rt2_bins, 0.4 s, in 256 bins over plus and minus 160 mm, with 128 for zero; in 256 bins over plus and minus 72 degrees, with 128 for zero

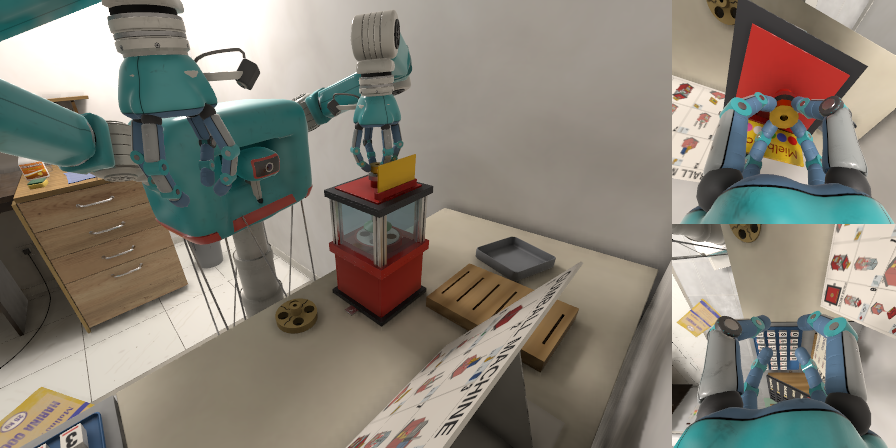R 433 -326 382, -1 0 -100, 54 -84 0, 43, tips 0 -28 123, 28 0 123, 0 28 123, -28 0 123. L 457 25 316, 0 0 -100, -82 57 0, 26, tips 0 20 123, 20 0 123, 0 -19 122, -19 0 123. Base. Camera 760 -479 484, -57 69 -45, 79 61 -7

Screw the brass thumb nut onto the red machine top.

0 128 128 128 128 128 128 168 128 128 128 128 128 128 128 128 128 128 128 128 128 128 129 128 128 126 193 128 139 132 146 128 136 128 114 134 111 128 135 128 128 128
